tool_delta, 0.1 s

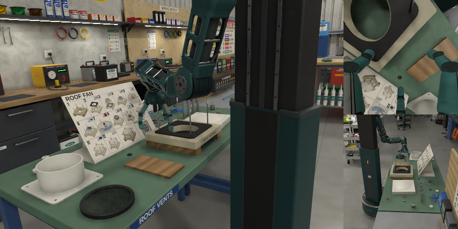R -70 304 1013, 2 100 6, -35 6 -94, 131, tips 0 -75 153, 64 37 153, -63 36 153. Base. Camera 1233, -2 26 97, 100 6 0

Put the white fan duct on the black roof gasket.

R474536494499499482517t500485496i514508496m485509496
